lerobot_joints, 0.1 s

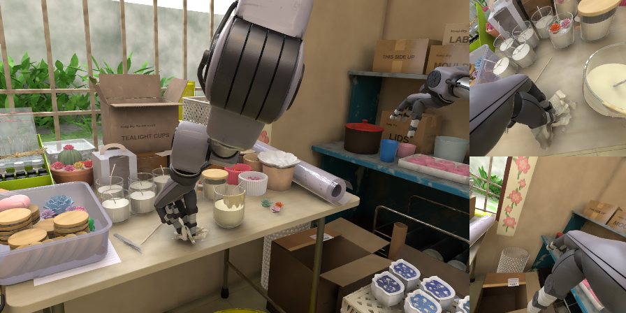R joints -10 6 112 9 -46 13, 485 -277 214, 32 19 -93, 94 -14 30, 96, tips 15 -12 123, 26 105 124, 5 106 125, -16 106 122, -40 102 103. L joints -31 19 96 4 -49 52, 221 396 15, -19 -26 -95, -72 -62 31, 0, tips 14 -39 125, 21 -50 125, 5 -49 125, -12 -43 56, -28 -40 51. Torso joints 588. Base. Camera -472 408 388, 95 -15 -27, -15 -99 4
{"right_j1.pos": -9.9, "right_j2.pos": 6.2, "right_j3.pos": 112.0, "right_j4.pos": 8.6, "right_j5.pos": -46.1, "right_j6.pos": 12.8, "right_grip.pos": 100, "right_thumb_x.pos": 15.0, "right_thumb_y.pos": -12.1, "right_thumb_z.pos": 123.1, "right_index_x.pos": 25.9, "right_index_y.pos": 105.4, "right_index_z.pos": 124.4, "right_middle_x.pos": 5.0, "right_middle_y.pos": 106.3, "right_middle_z.pos": 125.3, "right_ring_x.pos": -16.1, "right_ring_y.pos": 106.2, "right_ring_z.pos": 121.7, "right_little_x.pos": -39.7, "right_little_y.pos": 102.0, "right_little_z.pos": 103.2, "left_j1.pos": -31.2, "left_j2.pos": 18.6, "left_j3.pos": 96.3, "left_j4.pos": 4.0, "left_j5.pos": -49.2, "left_j6.pos": 52.5, "left_grip.pos": 0, "left_thumb_x.pos": 14.3, "left_thumb_y.pos": -38.5, "left_thumb_z.pos": 125.5, "left_index_x.pos": 20.6, "left_index_y.pos": -49.9, "left_index_z.pos": 125.5, "left_middle_x.pos": 5.0, "left_middle_y.pos": -49.0, "left_middle_z.pos": 125.0, "left_ring_x.pos": -11.8, "left_ring_y.pos": -42.9, "left_ring_z.pos": 55.9, "left_little_x.pos": -27.7, "left_little_y.pos": -39.9, "left_little_z.pos": 50.7, "t1.pos": 588.3, "forward.pos": 0.0, "left.pos": 0.0, "turn_left.pos": 0.0}

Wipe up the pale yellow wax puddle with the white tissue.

{"right_j1.pos": -9.9, "right_j2.pos": 6.2, "right_j3.pos": 112.0, "right_j4.pos": 8.5, "right_j5.pos": -46.1, "right_j6.pos": 12.7, "right_grip.pos": 100, "right_thumb_x.pos": 15.0, "right_thumb_y.pos": -12.0, "right_thumb_z.pos": 123.1, "right_index_x.pos": 25.9, "right_index_y.pos": 105.4, "right_index_z.pos": 124.4, "right_middle_x.pos": 5.0, "right_middle_y.pos": 106.3, "right_middle_z.pos": 125.3, "right_ring_x.pos": -16.1, "right_ring_y.pos": 106.2, "right_ring_z.pos": 121.8, "right_little_x.pos": -39.7, "right_little_y.pos": 102.0, "right_little_z.pos": 103.2, "left_j1.pos": -31.2, "left_j2.pos": 18.7, "left_j3.pos": 96.2, "left_j4.pos": 4.1, "left_j5.pos": -49.2, "left_j6.pos": 52.5, "left_grip.pos": 0, "left_thumb_x.pos": 17.3, "left_thumb_y.pos": -60.8, "left_thumb_z.pos": 117.3, "left_index_x.pos": 19.8, "left_index_y.pos": -39.4, "left_index_z.pos": 120.9, "left_middle_x.pos": 5.0, "left_middle_y.pos": -41.7, "left_middle_z.pos": 121.0, "left_ring_x.pos": -11.6, "left_ring_y.pos": -42.4, "left_ring_z.pos": 55.7, "left_little_x.pos": -27.4, "left_little_y.pos": -39.6, "left_little_z.pos": 51.3, "t1.pos": 588.3, "forward.pos": -0.1, "left.pos": 0.2, "turn_left.pos": 0.0}
